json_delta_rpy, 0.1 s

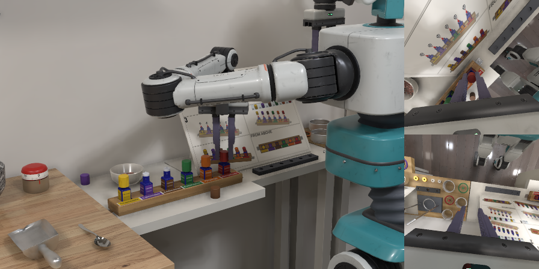R 450 -190 261, 0 0 -100, 0 100 0, 38. L 391 221 68, 0 -1 -100, -66 -75 0, 23. Base. Camera -768 1040 554, 80 -52 -29, -55 -84 -2

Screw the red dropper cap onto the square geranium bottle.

{"left": {"grip": 0.30}}
